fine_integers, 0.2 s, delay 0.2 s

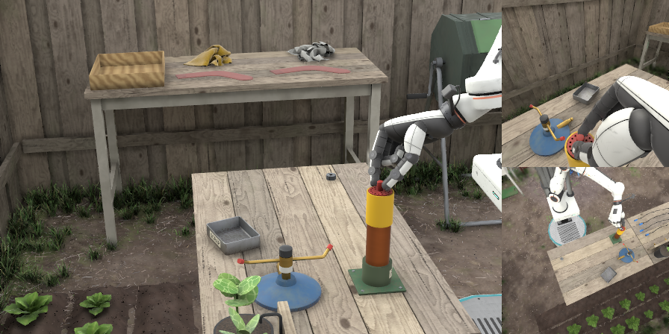R 581 442 256, 46 37 -80, 64 -77 1, 1, tips 22 50 176, 23 81 178, 9 64 89, -14 61 80, -31 59 72. Base. Camera 911 1883 890, -3 -92 -38, -100 4 -3
58114,44188,25561,-26367,-9551,-8734,144,2185,4976,17613,2298,8069,17815,941,6431,8929,-1414,6062,7968,-3114,5945,7227,0,0,0

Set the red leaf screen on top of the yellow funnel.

58134,44229,24835,-26359,-9571,-8735,555,2170,4780,17617,2289,8427,17831,936,6440,8930,-1432,6096,7929,-3027,5898,7254,4,2,0
